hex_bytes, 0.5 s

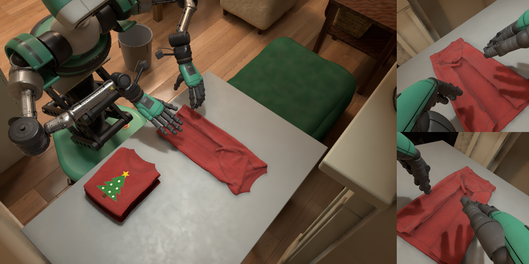R -92 1087 800, 12 98 17, 85 -2 -52, 30, tips 58 102 75, 27 142 99, 4 153 102, -17 145 98, -40 123 85. L 4 1084 898, -14 98 -15, -62 3 78, 96, tips 15 12 123, 21 -106 124, 4 -107 125, -13 -107 122, -28 -104 102. Base. Camera 1952, 4 83 56, 100 -5 0

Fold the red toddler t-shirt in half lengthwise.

80080080080080080001058C317A297BE6639148015E48F883D6449218877358C8800800800800800800000800800800800800800800800800800800800800800800800800800
